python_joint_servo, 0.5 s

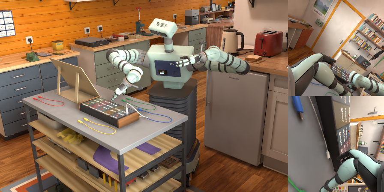R joints 118 44 -96 83 131 -139 125, 580 -192 59, -43 -49 -76, 85 -49 -17, 60, tips 13 -11 103, 13 88 104, 5 37 62. L joints 53 88 -4 115 130 -46 88, 515 188 301, -3 -98 -17, -99 0 13, 81, tips 13 10 103, 18 -89 104, 3 -89 105. Torso joints 110. Base. Camera 2206 635 748, -87 -35 -35, -36 93 -4
right.servo_j([2.062, 0.762, -1.679, 1.444, 2.279, -2.431, 2.184])
right.gripper.move(0.060)
right.move_thumb(0.013, -0.011, 0.103)
right.move_index(0.013, 0.088, 0.104)
right.move_middle(0.005, 0.037, 0.062)
left.servo_j([0.922, 1.530, -0.069, 2.007, 2.268, -0.800, 1.535])
left.gripper.move(0.081)
left.move_thumb(0.013, 0.010, 0.103)
left.move_index(0.018, -0.089, 0.104)
left.move_middle(0.003, -0.089, 0.105)
torso.move(0.110)
base.move(0.000, 0.000, 0.000)

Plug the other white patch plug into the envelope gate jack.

right.servo_j([1.996, 0.743, -1.676, 1.440, 2.195, -2.378, 2.177])
right.move_thumb(0.013, -0.010, 0.104)
right.move_index(0.013, 0.089, 0.104)
right.move_middle(0.005, 0.036, 0.062)
left.servo_j([0.921, 1.530, -0.068, 2.007, 2.268, -0.800, 1.535])
